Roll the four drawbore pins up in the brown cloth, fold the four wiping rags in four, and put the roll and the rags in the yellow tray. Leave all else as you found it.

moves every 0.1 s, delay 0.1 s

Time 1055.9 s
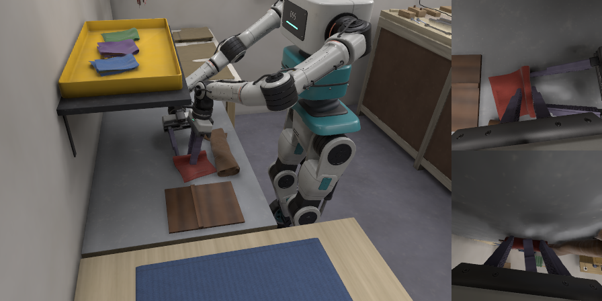C534 R469686514529548417594500533070e507616598 L471688509479597487464505593027e536600467

L500496500497500499500
hold
hold
L499501502
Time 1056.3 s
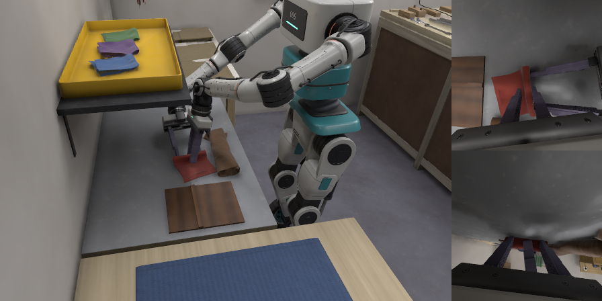C534 R469686514529548417594500533070e507616598 L471687509481596482464510593027e534599470

L498501503501500500497
L498502502
L498502501501500501500
L499502501501500501500
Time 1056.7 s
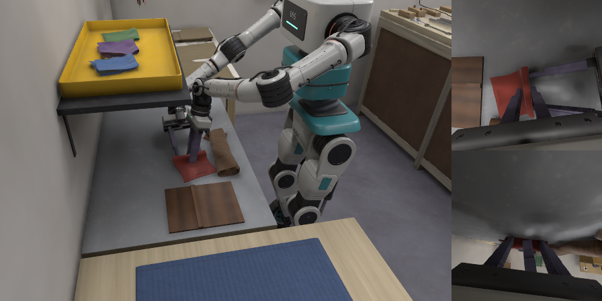C534 R469686514529548417594500533070e507616598 L470687510481597483464510593027e533599470

L500503501
L500503501
L500503500500500500495
L501502499
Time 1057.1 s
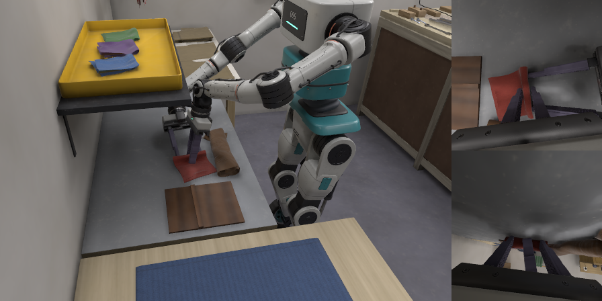C534 R469686514529548417594500533070e507616598 L470688510480597483464508593024e534600470

L501502498499500499494
L501502498
L501502497499500500495
Le500497499
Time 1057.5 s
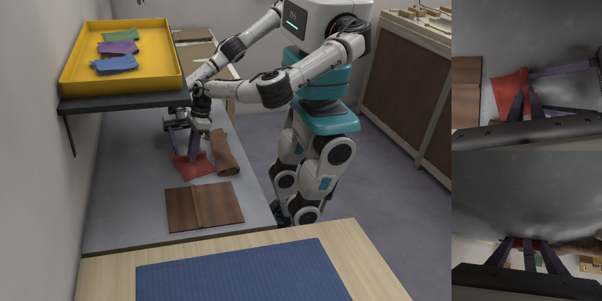C534 R469686514529548417594500533070e507616598 L470688510481597483464510593014e534600471

Re501497497 L502502497
L502502497
L502502497500500499494
L501502497500500499494
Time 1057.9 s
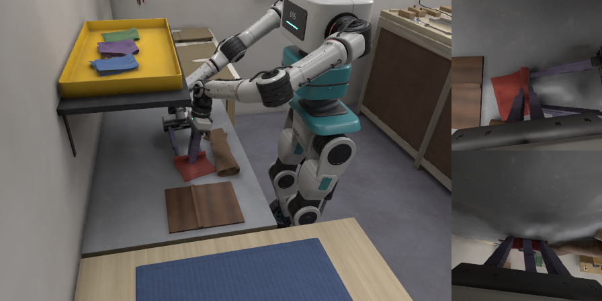C534 R469686514529548417594499533070e507615597 L470688509480596482464510593012e534599470

L501502497500500500495
L501502497500500500495
hold
hold
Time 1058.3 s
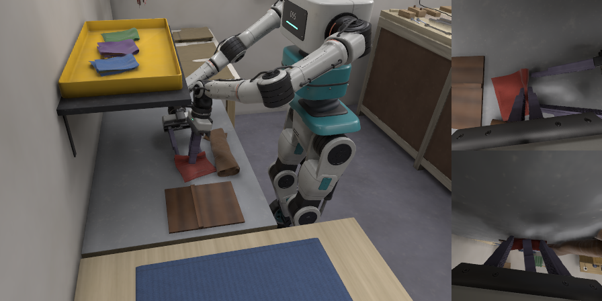C534 R469686514529548417594500533070e507616598 L471688508480596482464510593009e534599469

hold
L501501499
L501500499
L501499498
Re500496496 L501498498
L500497499
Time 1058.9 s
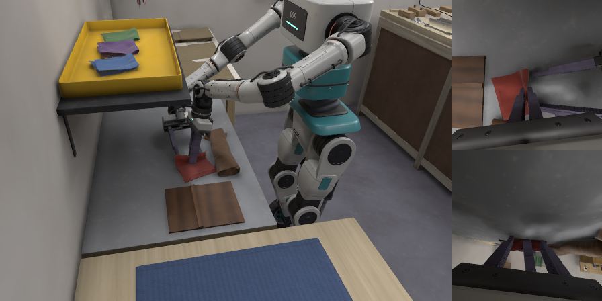C534 R469686514529548417594500533070e507616598 L471688507481596482464510593008e534599469

L500496500
L500497500
L500498500
hold
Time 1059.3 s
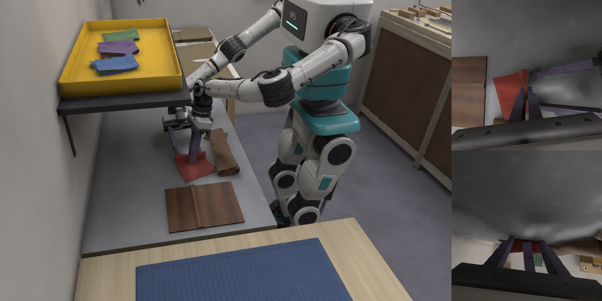C534 R469686514529548417594500533070e507615597 L471687507481596482464510593007e534598468

hold
hold
R497500502e500509514 L501498499
R497500505501501501500e498520530 L501496499
R498500510e499519535 L501493498
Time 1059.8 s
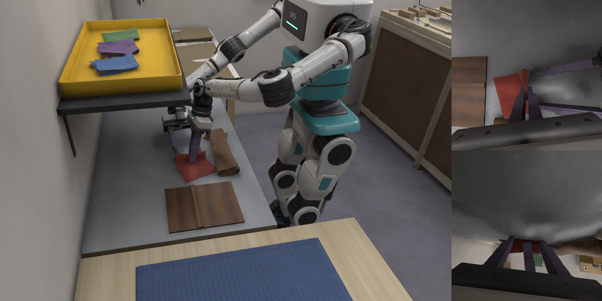C534 R469686513529548417594500533070e507617600 L471686507481596482464510593007e534598468

R498497513500502500500e499515532 L501492497
R498498514e501511529 L502492497
R498497514500502500500 L502491497
R497497514501501500500 L502491497
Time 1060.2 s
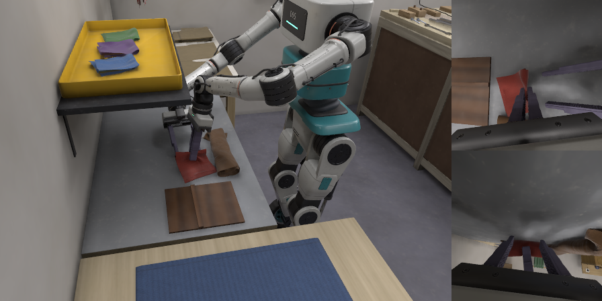C534 R467686519527550417595500531070e507624614 L472683506480596482464510593007e535596467

R496496515501501501500 L502491497
R497496516502501501500 L503490498
R497496517502502500500 L504490498
R496494516502502500500 L504490498
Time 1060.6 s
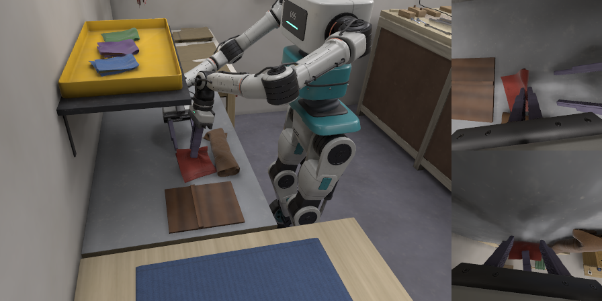C534 R466684525525552418596500529070e506626624 L473679505481596482464510593007e536594464

R497495516 L504490497
R497495513501501500500 L504492497
R498496509501501500500 L503495499
R499498505 L501497500
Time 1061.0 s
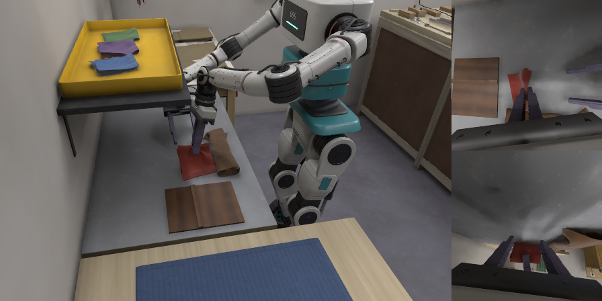C534 R465682532523554419596500527070e506626632 L475674504480596482464510593007e538592462

R500500502
hold
hold
hold
R499499504501500501500 L501497499500500501500
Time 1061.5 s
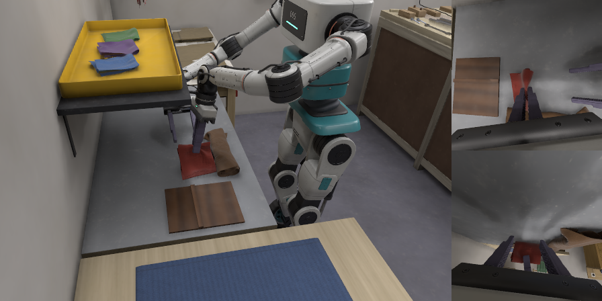C534 R464681533522554419596499526070e506626634 L475674504481596482464510593007e538592462

R498498509502501501500 L502493499500501502500
R498496514502501500500 L503489499501501503500
R498495517502501500503 L504487499501501503500
R498494519503501501500 L505486498501502503500
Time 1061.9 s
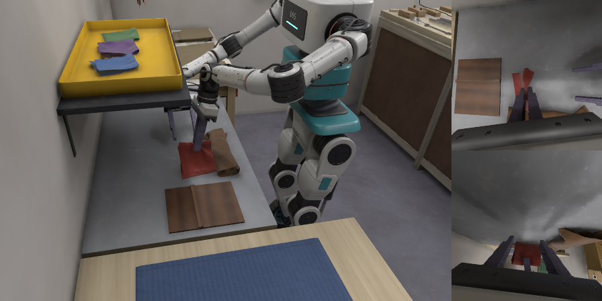C534 R464681536521556420597500525070e506625637 L475672503478596482465509593007e539591460

R499494519503501501500 L505485499501502503500e509490489
R499493519503501501500 L505484499501502504500
R499492519504501501500 L505484499501503504500
R500491519505501501500 L506484499502503503500
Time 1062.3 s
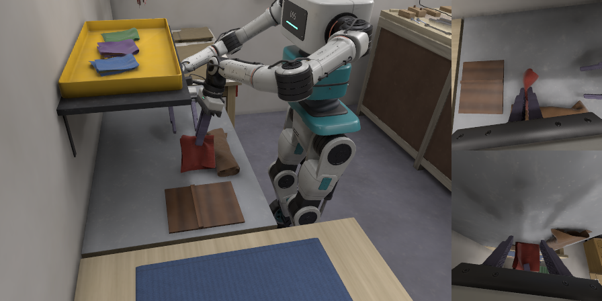C534 R463678544519560422597500524073e506623646 L478665503473595485467506594007e543587455

R501490519505501501500 L507484500502503503500
R502489520505501502500 L508484500501504503500
R502489519505500502500 L508484500501504503500
R502491515503500501500 L506486500501503503500
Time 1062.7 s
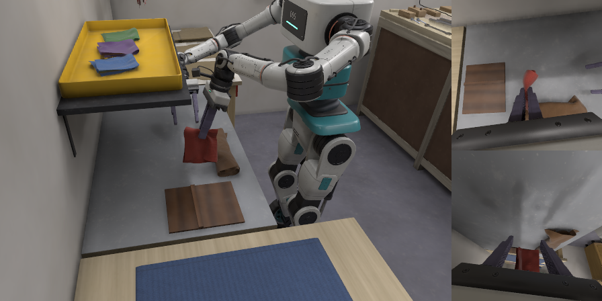C534 R463673554515566427598501521073e506619655 L481657503466593489472502596007e548585451

R502494510502500501500 L504491500501502502500
R501497506 L502496500
hold
L500500500
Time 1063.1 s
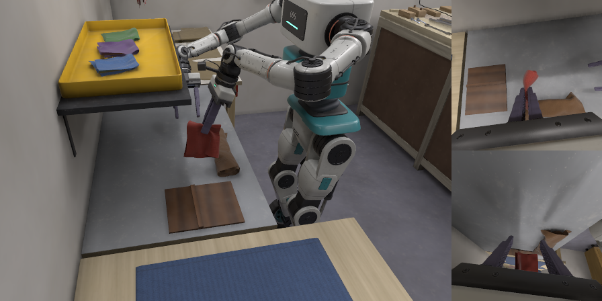C534 R464671559514569429598502521073e507617660 L483653503463592491475500597007e552583448

hold
hold
hold
hold
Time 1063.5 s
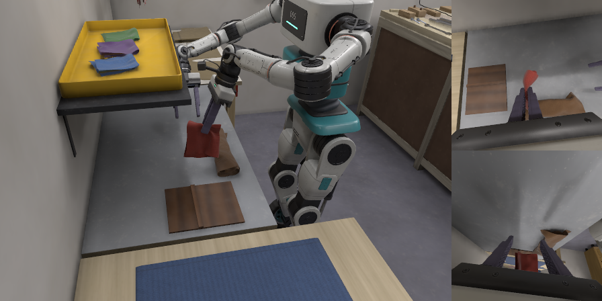C534 R464670559514569429598502521073e507617660 L483653503463593491475500597007e552583448

hold
hold
hold
hold
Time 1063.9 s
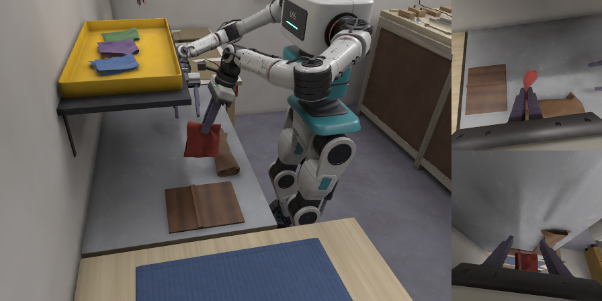C534 R464670559514569429598502521073e507617660 L483653503463593491475500597007e552583448

hold
hold
hold
L503495500500504500500
L506489501499508500500
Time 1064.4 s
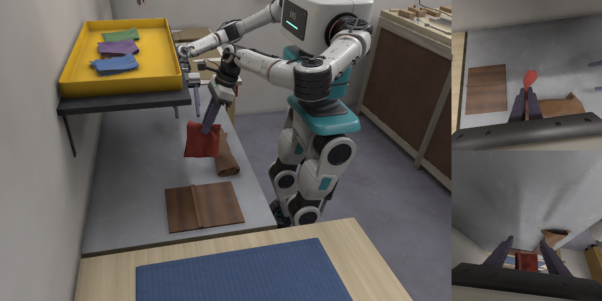C534 R464670559514569429598502521073e507617660 L483653503463593491475500597007e552583448

L509484501499511499500
L511481501499514498500
L511481501500515499500e514487491
L510482501499515499500
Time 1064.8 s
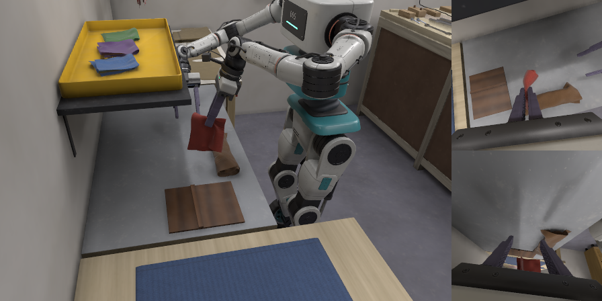C534 R464670559514569429598502521073e507617660 L487645503463593497494501600007e556580446

L509484501499516499500
L508485501498516500500
L507487500497515501500
L506488500497514501500
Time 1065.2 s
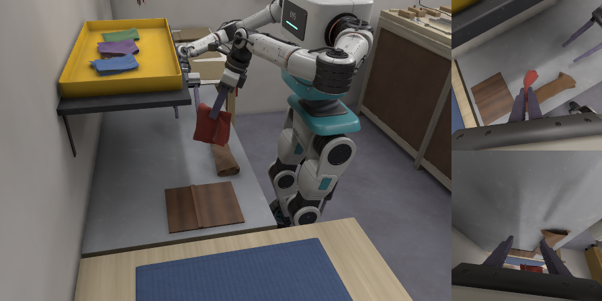C534 R464670559514569429598502521073e507617660 L491638504463593503518504598007e562576442

L506488500497515501500
L506488500497515501500
L505489500497515501500
L505490500497515501500
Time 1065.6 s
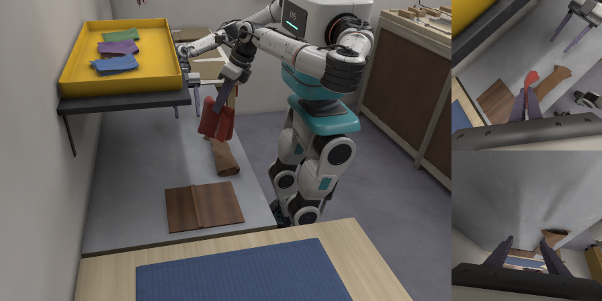C534 R464670559514569429598502521073e507617660 L494633504463592507540509591007e566575441

L505490500497515501500
L504489500497515501500
L503488500497514501500
L503489500496514501500
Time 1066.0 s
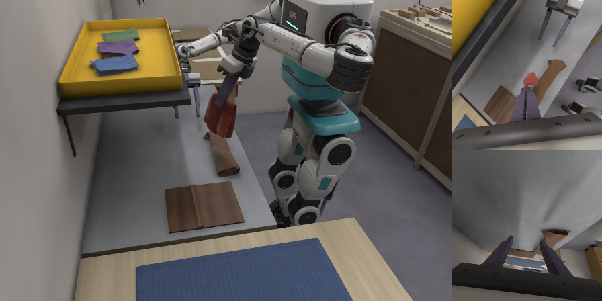C534 R464670559514569429598502521073e507617660 L495629504463592511557513581004e569574440

L503489500496515502500
L502489500496515502490
L503489499496514502500e505493499
L503489499495514502500
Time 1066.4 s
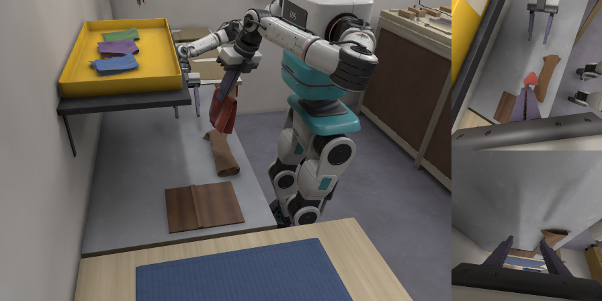C534 R464670559514569429598502521073e507617660 L497623503464592514575520563004e571572439

L503489500495515503500
L502488500496515502500
L502487499496514502500
L501486499496514502500
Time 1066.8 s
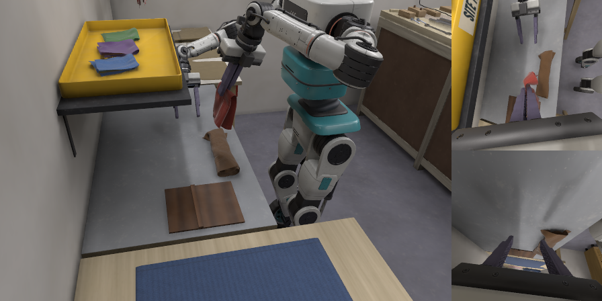C534 R464670559514569429598502521073e507616660 L498618503464592516586527543004e573570439

L501485500495515502500
L501484499495514502500
L501480499497509503500
L500475498498505503500
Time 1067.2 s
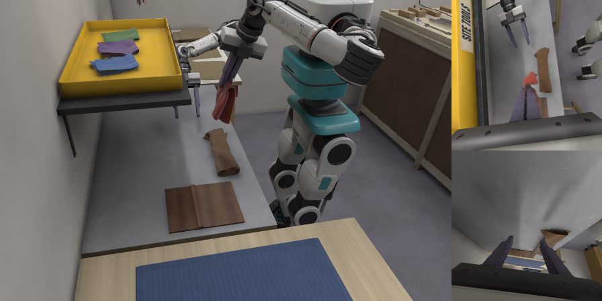C534 R464671559514569429598502521073e507616660 L498611503464592517592532523004e573569439

L500470498499502503500
L500469499499500504500
L500480500
hold
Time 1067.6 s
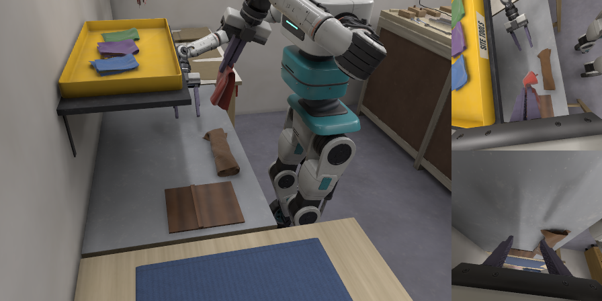C534 R464670559514569429598502521073e507616660 L499599502459590516591537520004e573565439

hold
L500500499
hold
L500496500
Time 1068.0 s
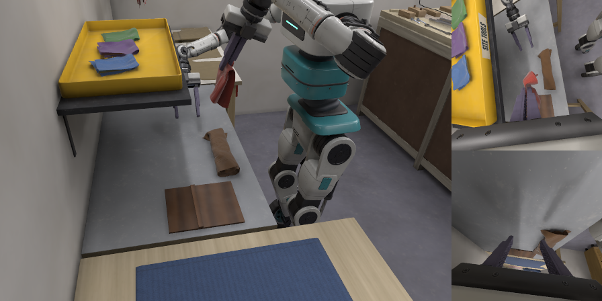C534 R464670559514569429598502521073e507616660 L498598502459590516591537520004e573565439

L499482499500500502500e501490502
L499469498499501503500
L499464498499501504500
L497464498499500504500
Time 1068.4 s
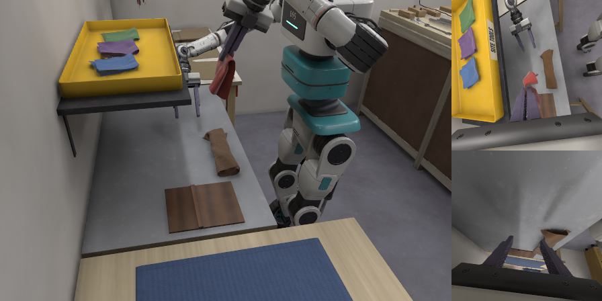C534 R464670559514569429598502521073e507616660 L498589501457589516590540519004e573561440

L495465497499500505500
L493465497499500505500
L492467497499500505500
L489469496499500505500
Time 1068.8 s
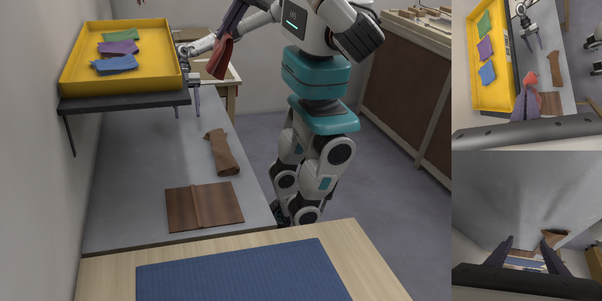C534 R464670559514569429598502521073e507616660 L496573500451586515587546519004e571556442

L485471494498500506500e497487506
L482473492498500507500e497490505
L476475490498500508500e495494504
L471478489498499509500
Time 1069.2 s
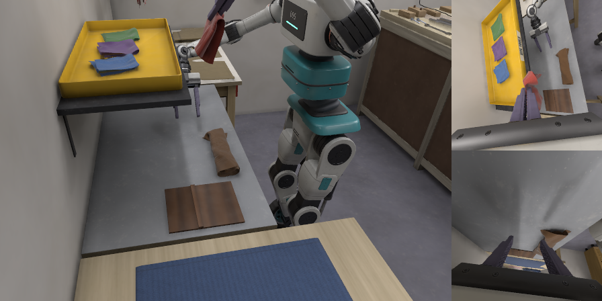C534 R464670559514569429598502521073e507617660 L489561497443581513582554517004e569551445

L468485490498499509500
R500500500 L468491491499500508500
L467496491499500507500
L466498492498500507500
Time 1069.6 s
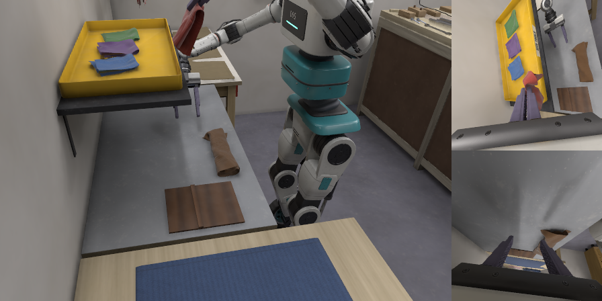C534 R464670559514569429598502521073e507616660 L477555494435575511576563516004e565551446

L465500493498500507500
L465499493499500507500
L466500492499500507500e492502504
L466500492499500507500
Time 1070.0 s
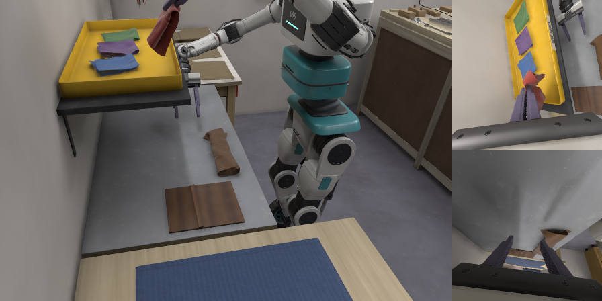C534 R464670559514569429598502521073e507616660 L460555490428569510569571515004e559552448

L466501493499499506500
L466504493499499505500
L467507493499500505500
L468510493499500505500
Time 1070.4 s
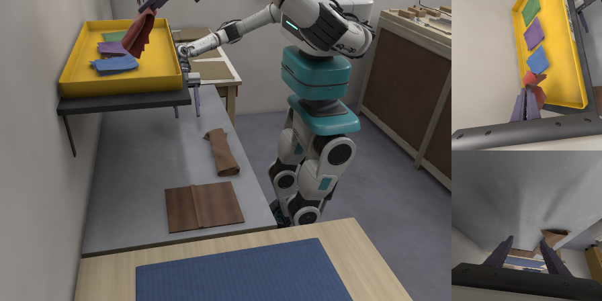C534 R464670559514569429598502521073e507617660 L445556486423563508564576514004e554554451

L470512493499500505500
L471514494499500504500
L473517495499500503500e490507505
L477520495e492507504
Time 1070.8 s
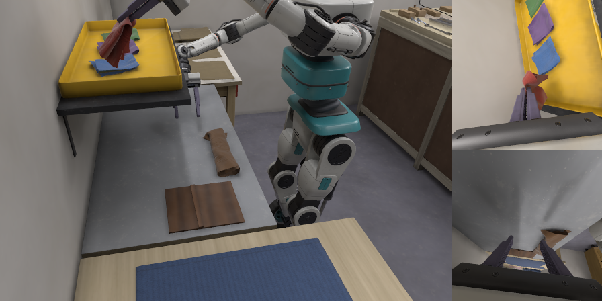C534 R464670559514569429598502521073e507617660 L432562484420559508559579512004e548557454

L483517496500500502500e495507502
L489513497e497507501
L495506499
hold
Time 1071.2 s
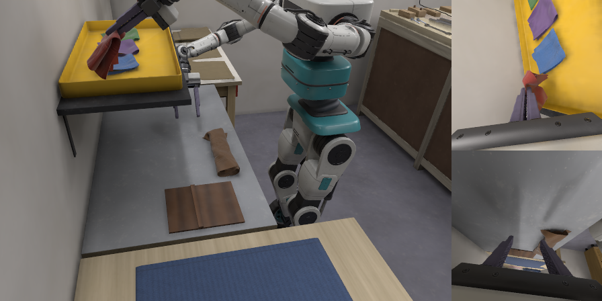C534 R464671559514569429598502521073e507617660 L425569482419557508558581512004e546560455

hold
hold
hold
hold
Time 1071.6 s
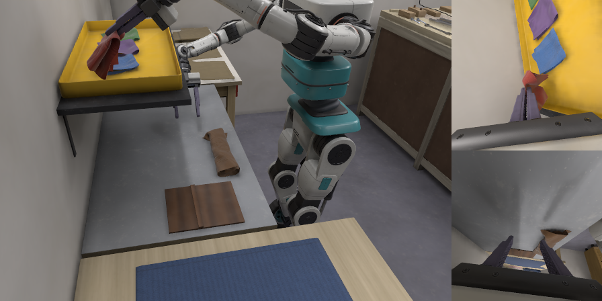C534 R464670559514569429598502521073e507617660 L425569482418557508558581512004e545561456

hold
L496501499
L492503497
L489505497
L488506497
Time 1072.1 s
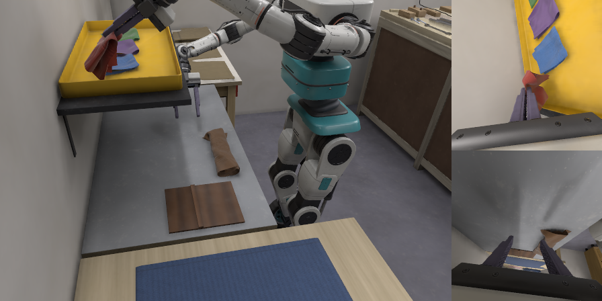C534 R464670559514569429598502521073e507617660 L423570481419558508558580512004e544561456

L489507498500499501500
L492506498
L496507498
L499507500
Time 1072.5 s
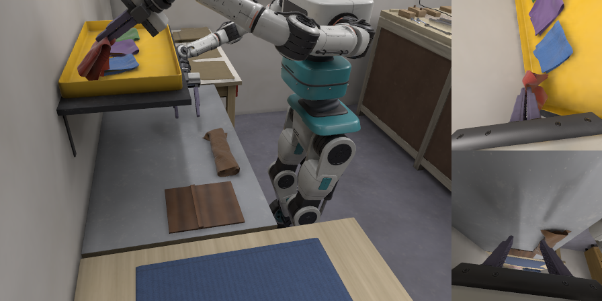C534 R464670559514569429598502521073e507617660 L419572480418557507557581513004e542562459

L503507501500500500500
L506507501500500499500
L508507501
L510507502500501499500
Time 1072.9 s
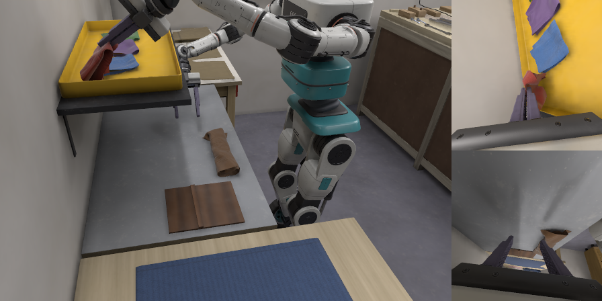C534 R464670559514569429598502521073e507617660 L420575481418557507558581513004e542564457

L510507502
L510507502500500498500
L509508502
L509508502500500497500
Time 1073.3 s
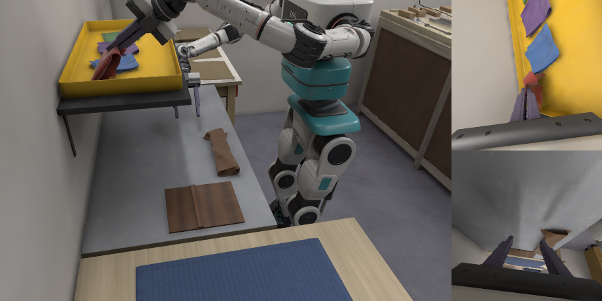C534 R464670559514569429598502521073e507617660 L424579482420559507559579513004e545565454

L510509502501500497500
L510507501501499497500
L510508502500499497500
L510508502500500497500
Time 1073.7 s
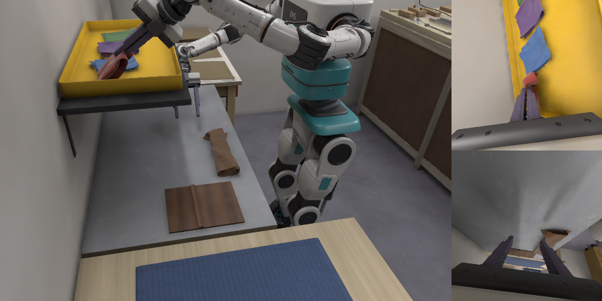C534 R464670559514569429598502521073e507617660 L428582482422562507562577514004e547566453

L510509502500500497500
L510509501500499497500
L510509502500499497500e504498497
L509509502500499496500e504496498
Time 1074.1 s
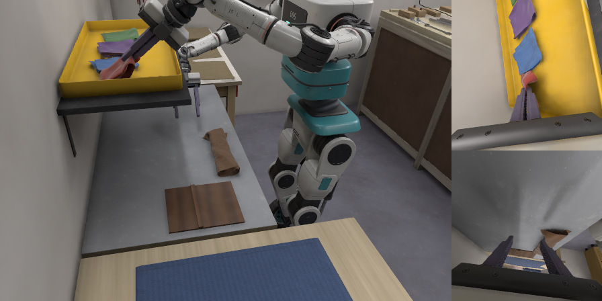C534 R464670559514569429598502521073e507617660 L433586483425566506566574515004e549566451

L509509502500499496500
L509509502499499496500
L507508502499499497500
L504505501500500498500
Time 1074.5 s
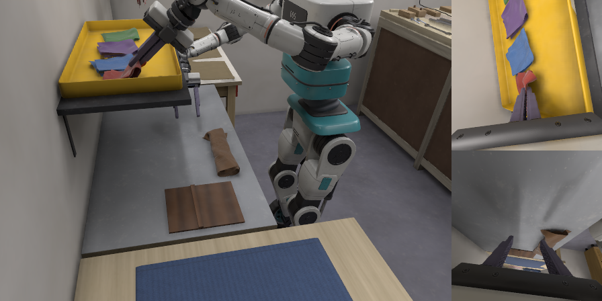C534 R464670559514569429598502521073e507616660 L437590484428570505569570515004e550565450

L502503501
hold
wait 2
L502501500500499499500
L504503500500499498500
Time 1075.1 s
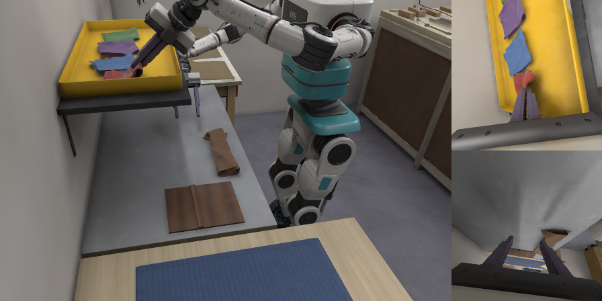C534 R464670559514569429598502521073e507616660 L438591484429571505570569515004e550566450

L505505501500499497500
L506506501500499496500
L507506501500499496500
L507505501499499496500
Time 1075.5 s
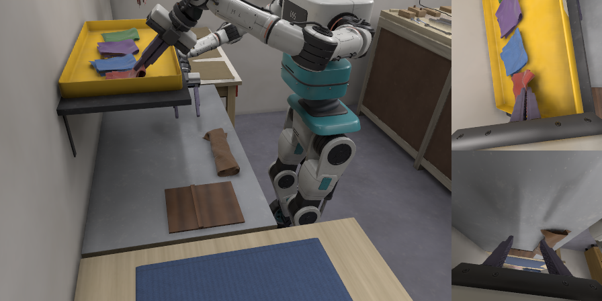C534 R464670559514569429598502521073e507616660 L440593485432573504573566516004e550565450

L507505501499499496500
L507505501500499496500
L507505501500499496500
L507505502499499496500
